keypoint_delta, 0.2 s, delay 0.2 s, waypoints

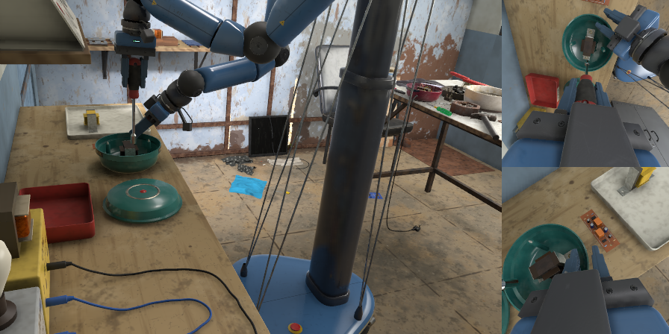R -301 479 1255, -71 71 4, 6 0 100, 26. L -277 300 1132, -6 100 -2, 93 6 35, 33. Base. Camera 1350, 3 41 91, 100 -8 0

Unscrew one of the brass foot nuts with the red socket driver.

R501514501500499500500500500 L500500499470497491531501514 B500500500
